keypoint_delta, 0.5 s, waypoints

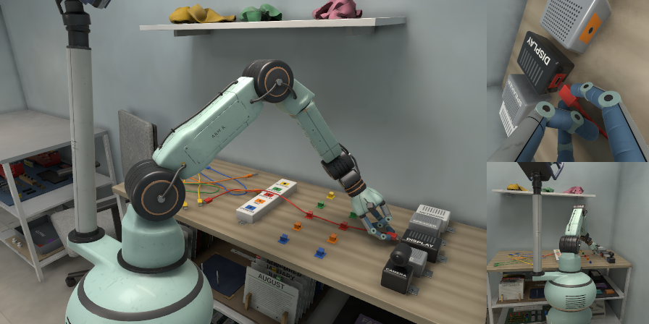R 411 588 869, 58 75 -34, -61 67 42, 24, tips 0 28 103, 15 4 147, -16 2 148. Base. Camera 622, -1 37 93, 100 3 0

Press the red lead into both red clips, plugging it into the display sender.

R511500492490511507508492495t500499500i484498494m517499493 B500500500
